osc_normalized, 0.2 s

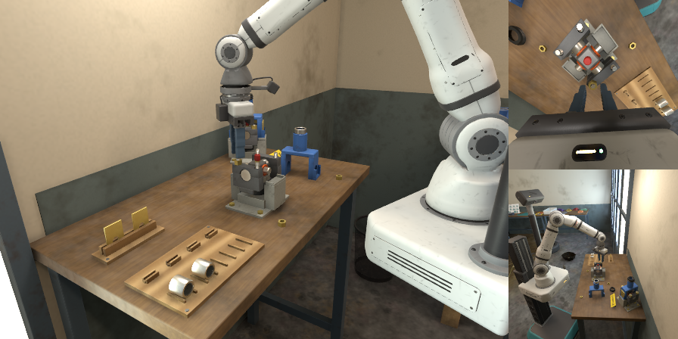R 427 346 151, 0 0 -100, -96 27 0, 27. Base. Camera -253 770 407, 77 -53 -36, -57 -82 -2

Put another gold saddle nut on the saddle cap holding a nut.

[-0.091, -0.015, 0.085, 0.002, -0.002, 0.352, 0.43, 0.000, 0.000, 0.000]
